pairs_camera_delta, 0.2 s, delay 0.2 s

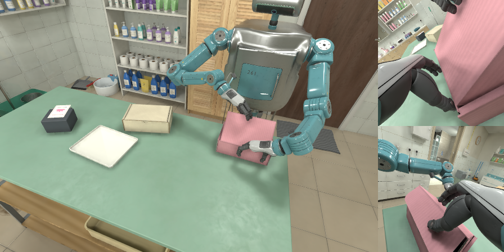R 260 -54 908, 52 72 46, 26 38 -89, 54, tips 16 12 125, 21 81 125, 4 81 125. L 273 132 863, -11 60 79, 94 32 -12, 84, tips 15 3 124, 21 -96 125, 4 -96 125. Base. Camera 1465, 3 -78 -63

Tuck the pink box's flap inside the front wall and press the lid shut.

R: position x=-7 y=+23 z=+4 rotation rx=-5.3 ry=+1.1 rz=-1.0 grip=-1 thumb thumb_x=-2 thumb_y=+2 thumb_z=+0 index index_x=+0 index_y=+0 index_z=+0 middle middle_x=+0 middle_y=+0 middle_z=+0 | L: position x=+0 y=+0 z=+0 rotation rx=-0.1 ry=+0.0 rz=+0.0 grip=+1 thumb thumb_x=+0 thumb_y=+0 thumb_z=+0 index index_x=+0 index_y=+0 index_z=+0 middle middle_x=+0 middle_y=+0 middle_z=+0
